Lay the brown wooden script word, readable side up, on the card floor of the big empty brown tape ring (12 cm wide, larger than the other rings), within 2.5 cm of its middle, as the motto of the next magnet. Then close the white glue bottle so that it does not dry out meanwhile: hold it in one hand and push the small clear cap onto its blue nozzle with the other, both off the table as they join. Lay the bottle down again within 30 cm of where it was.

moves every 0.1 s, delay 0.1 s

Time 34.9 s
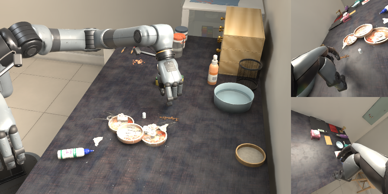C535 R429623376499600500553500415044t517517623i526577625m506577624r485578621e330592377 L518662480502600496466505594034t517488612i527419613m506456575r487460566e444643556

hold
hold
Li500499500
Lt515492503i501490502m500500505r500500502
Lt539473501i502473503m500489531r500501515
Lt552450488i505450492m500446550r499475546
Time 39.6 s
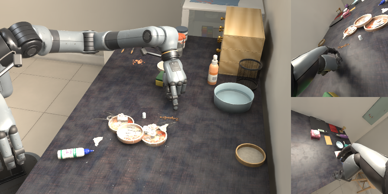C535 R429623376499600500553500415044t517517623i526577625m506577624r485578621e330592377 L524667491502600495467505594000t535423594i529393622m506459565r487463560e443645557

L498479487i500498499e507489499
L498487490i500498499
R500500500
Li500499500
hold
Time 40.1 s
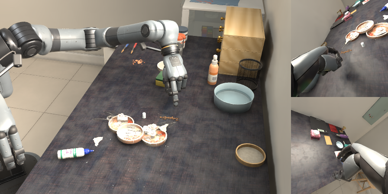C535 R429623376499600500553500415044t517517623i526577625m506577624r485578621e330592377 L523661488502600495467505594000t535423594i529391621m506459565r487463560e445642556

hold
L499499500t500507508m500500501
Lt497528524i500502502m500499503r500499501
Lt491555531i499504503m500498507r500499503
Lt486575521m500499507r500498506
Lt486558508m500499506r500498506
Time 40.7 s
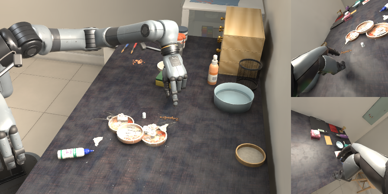C535 R429623376499600500553500415044t517517623i526577625m506577624r485578621e330592377 L523661488502600495467505594016t531458622i529392623m506458569r487462562e445642556

L500500500t489540497m500498504
Lt494519496m500498503
Lt497511497
Lt499503499i500503501
L499500497t499491501i499510502
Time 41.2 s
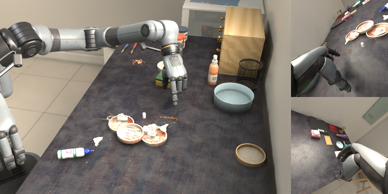C535 R429624376499600500553500415044t517517623i526577625m506577624r485578621e330592377 L523661488502600495467505594070t517512622i529395624m506456575r487460567e445642556

L499500492501500500500
L498500486502500501500
L496499481503500501500t500497500i500504499
L495499479503500501500t500497500i500501500m500500499
L495500478503500501500t500494501i500504501m500500497r500500498
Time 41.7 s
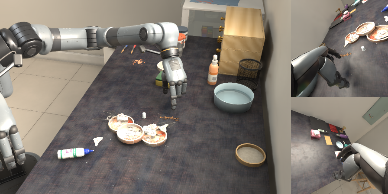C535 R429624376499600500553500415044t517517623i526577625m506577624r485578621e330592377 L522661481500600499467501595054t517501623i528406625m506456575r487460567e447640555

L496500481503501500500t500498500i500502500m500500499r500499500
L497500485502501500500t500502500i500501500m500500501
L498500491i500499499r500500501
hold
L500499500500500500500t500501500
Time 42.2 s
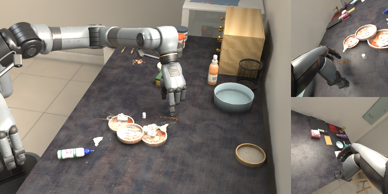C535 R429624376499600500553500415044t517517623i526577625m506577624r485578621e330592377 L520662473499600503468497595053t517501624i528407625m506456575r487459567e451637552

hold
L500500500
hold
Li500501500
L500501499500501500500t500495499i500506497
L500502498500503500500
L501504497500505500500t500495497i500507493
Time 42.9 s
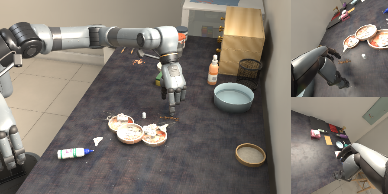C535 R429623376499600500553500415044t517517623i526577625m506577624r485578621e330592377 L520662473499600503469497595049t517499623i527411624m506456575r487460567e452637551

L502506496500507500500t500495494
L502507495500507500500t500496496i500501500
L502507496500506500500t500496499i500503500m500500498r500500498
L501508498500504500500t500499497i500500499m500500501r500500501e503496498
L500508498500502500500t500498500i500503499m500500499r500500499e500499500
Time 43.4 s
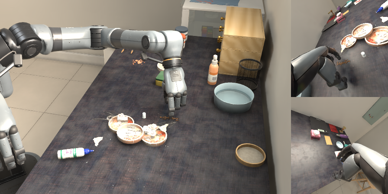C535 R429624376499600500553500415044t517517623i526577625m506577624r485578621e330592377 L521665471500600503480497598040t517492619i527415620m506456575r487460566e453637549

L500507499500501500500t500498500i500502500m500500498r500500498e500502499
L500506500t500501499i500499500m500500501r500500501e499503500
L500504500i500498499m500500501r500500501e499501501
Lr500500502
Li500497499
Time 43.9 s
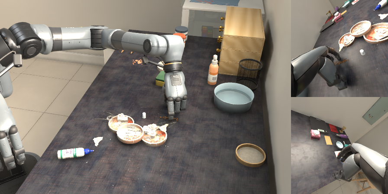C535 R429624376499600500553500415044t517517623i526577625m506577624r485578621e330592377 L521668470500600502482498598038t517491617i527418618m506456575r487460566e454637549

Li500497500
Li500496500
L500501502
L500501504
L500501507
L500501509i500499501
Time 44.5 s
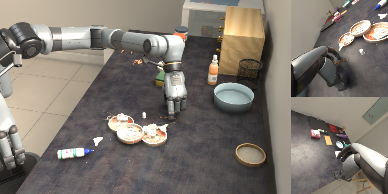C535 R429623376499600500553500415044t517517623i526577625m506577624r485578621e330592377 L521668471499600502482498598040t517492616i527414617m506456575r487460567e453637549

L500502511
R500500500 L500502512i500502501
L500502513
L500502512i500504501
L500502510i500504500
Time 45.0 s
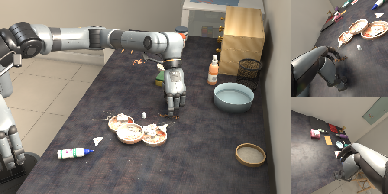C535 R429624376499600500553500415044t517517623i526577625m506577624r485578621e330592377 L521668477500600502482498598041t517492616i528412618m506456575r487460567e451638551

L500502508i500505500
L500502505
L500502503i500504500
hold
hold
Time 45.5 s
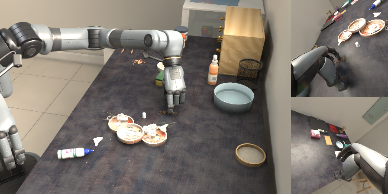C535 R429624376499600500553500415044t517517623i526577625m506577624r485578621e330592377 L521668480500600502482498598039t517492616i527416618m506456575r487460567e450639553

hold
hold
hold
L501498498
L501494495t500497496i500503496
L500493494500499500500t500492491i499507491
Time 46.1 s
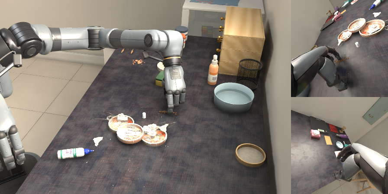C535 R429624376499600500553500415044t517517623i526577625m506577624r485578621e330592377 L521668480499600502482498598039t517492616i527417618m506456575r487460567e450639552

L499495495500498500500t500488492i499510492
L500497494500496499500t500489495i499510496
L500497493499495499500t500490498
L500497493499495500500t500497500i499505500
L500497493499495500500t500499500i500505500
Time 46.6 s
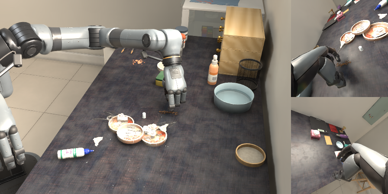C535 R429624376499600500553500415044t517517623i526577625m506577624r485578621e330592377 L522666477500600502477498597019t517478608i526430609m506456575r487460567e451638552

L500497493499495500500
L499496493499495500500t500498500
L499497494499495499500t500497500
L500498496499496499500t500499500
Lt500499499i500503499m500500499r500500499
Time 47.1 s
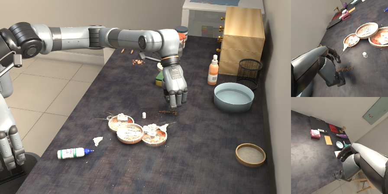C535 R429624376499600500553500415044t517517623i526577625m506577624r485578621e330592377 L521664473500600501467500594014t517476608i526434609m506456575r487460567e451638552

L500500499t500499500i500500499m500500501r500500499
Lt500498500i500499500m500500501r500500501
Lm500500501r500500501
hold
hold
L500503500
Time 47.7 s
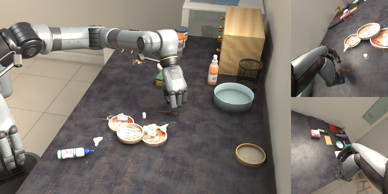C535 R429624376499600500553500415044t517517623i526577625m506577624r485578621e330592377 L521664472500600500466500594011t517473608i526434609m506456575r487460567e451638552

L500508500
L500512501
L500515501
L500513500e498500502
L500509500
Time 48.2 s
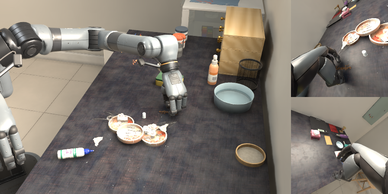C535 R429624376499600500553500415044t517517623i526577625m506577624r485578621e330592377 L522669472500600500466500594011t517473608i526434609m506456575r487460567e450640552

L500504500
hold
L500501500
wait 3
Lt500497500i500503500
Lt500495500i500505500
hold
Li500505500
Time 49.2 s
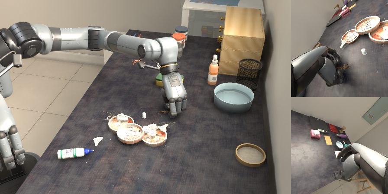C535 R429624376499600500553500415044t517517623i526577625m506577624r485578621e330592377 L522671472500600500466500594008t517471608i525437609m506456575r487460567e450639553

Li500505500
Lt500499500i500505500
Lt500499500i500505500
Lt500497500i500505500
Lt500496500i500505500
